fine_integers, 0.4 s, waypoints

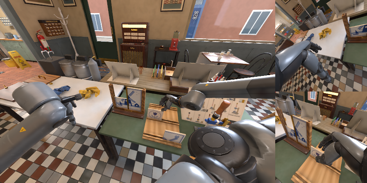R 391 -410 272, 28 33 -90, 81 -59 4, 30, tips 17 23 123, 26 70 125, 6 70 125, -15 70 121. L 540 71 361, 0 0 -100, -100 0 0, 96, tips 17 13 122, 29 -106 123, 6 -107 125, -18 -107 121. Base. Head -32 38. Camera 122 -46 726, 67 -42 -61, -53 -85 0
39133,-40991,27238,-25858,-13283,-6192,2983,1670,2339,12308,2559,6965,12460,560,6978,12479,-1461,6954,12071,53990,7058,36137,22211,-22213,2,9600,1685,1263,12196,2906,-10598,12349,560,-10690,12459,-1799,-10703,12099,0,0,0,-5612,6575

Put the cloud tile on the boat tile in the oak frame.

29586,-48706,20473,-23524,-10576,-10507,2985,1679,2349,12309,2546,6972,12458,560,6984,12475,-1462,6868,12068,54067,7084,36087,22213,-22213,-1,9600,1685,1263,12196,2906,-10598,12349,560,-10690,12459,-1799,-10703,12099,-4,0,4,-5590,6577
